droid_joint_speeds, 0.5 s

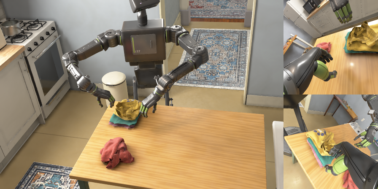R joints 72 58 -77 91 116 -77 -76, 441 -245 137, 0 -1 -100, -22 97 -1, 40, tips 15 19 124, 21 75 125, 4 75 125, -13 74 121, -27 77 109. L joints 89 27 -100 79 108 -45 -25, 549 27 143, -2 -2 -100, -36 93 -1, 40, tips 15 -19 124, 21 -75 126, 4 -74 125, -12 -75 121, -27 -77 109. Torso joints 442. Base. Camera 2115 161 1352, -82 -9 -56, -4 100 -9

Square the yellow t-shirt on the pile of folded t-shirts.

[-0.05, -0.11, -0.03, 0.13, -0.08, 0.12, 0.12, 0.58, 0.000, 0.000, 0.000, 0.000, 0.000, 0.000, 0.000, 0.000, 0.000, 0.000, 0.000, 0.000, 0.000, 0.000, 0.000, 0.00, 0.00, 0.00, 0.00, 0.00, 0.00, 0.00, 0.58, 0.000, 0.000, 0.000, 0.000, 0.000, 0.000, 0.000, 0.000, 0.000, 0.000, 0.000, 0.000, 0.000, 0.000, 0.000, 0.000, 0.000, 0.000, 0.000]
